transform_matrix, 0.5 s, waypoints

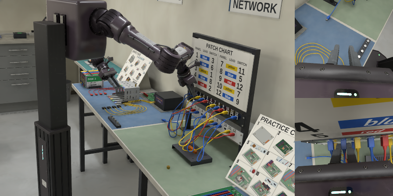R 546 -336 247, 46 -16 -87, -31 -95 1, 13. L 412 160 192, 16 -75 -64, -98 -20 -1, 23. Base. Camera -873 -1470 805, 65 69 -31, 73 -68 4
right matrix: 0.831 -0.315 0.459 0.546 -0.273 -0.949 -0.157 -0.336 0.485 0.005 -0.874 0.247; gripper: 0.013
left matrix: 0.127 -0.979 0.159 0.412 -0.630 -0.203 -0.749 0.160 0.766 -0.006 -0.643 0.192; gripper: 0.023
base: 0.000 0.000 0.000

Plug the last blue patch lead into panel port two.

right matrix: 0.831 -0.313 0.461 0.546 -0.272 -0.950 -0.154 -0.335 0.486 0.003 -0.874 0.246; gripper: 0.023
left matrix: 0.127 -0.979 0.159 0.413 -0.630 -0.203 -0.750 0.161 0.767 -0.005 -0.642 0.192
base: -0.001 0.001 0.000
